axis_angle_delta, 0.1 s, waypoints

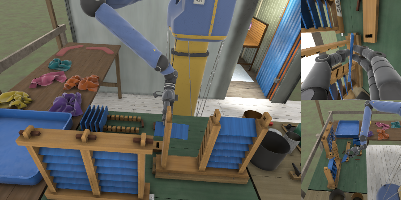R 749 -234 965, 76 -7 -65, -63 18 -76, 2, tips 0 -12 175, 15 13 177, -15 13 178. Base. Camera 1441 -306 1613, -81 -2 -59, -5 100 4

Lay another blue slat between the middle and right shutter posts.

position: 3.7 4.6 -0.7; rotation: -0.27 -0.39 0.88 12.9; gripper: 0.0; thumb: 0.0 1.8 -0.9; index: 0.0 -1.4 -0.6; middle: 0.0 -1.6 -0.7
base: 0.0 0.0 0.0
